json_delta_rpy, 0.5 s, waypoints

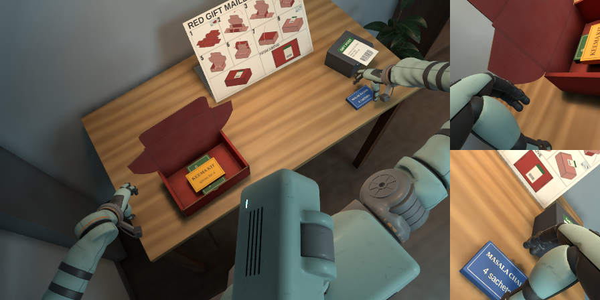R 419 -569 833, -1 0 -100, 100 3 -1, 76, tips 13 -4 105, 18 84 106, 3 84 105. L 466 249 929, 7 -3 -100, -86 50 -7, 52, tips 12 -7 104, 17 -71 105, 3 -72 105. Base. Camera 53 77 1811, 41 -13 -90, -53 -84 -12

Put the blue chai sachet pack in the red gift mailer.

{"right": {"position": {"x": -0.3, "y": 0.6, "z": -41.5}, "rotation": {"roll": -0.1, "pitch": -0.3, "yaw": 0.9}, "grip": 0.82, "thumb": {"thumb_x": 0.1, "thumb_y": 4.6, "thumb_z": -0.3}, "index": {"index_x": 0.0, "index_y": -4.5, "index_z": -0.1}, "middle": {"middle_x": 0.0, "middle_y": -5.4, "middle_z": 0.0}}, "left": {"position": {"x": 0.0, "y": -0.2, "z": 0.1}, "grip": 0.66, "thumb": {"thumb_x": 0.1, "thumb_y": 0.3, "thumb_z": 0.0}, "index": {"index_x": 0.0, "index_y": 0.1, "index_z": 0.0}, "middle": {"middle_x": 0.0, "middle_y": -0.2, "middle_z": 0.0}}}
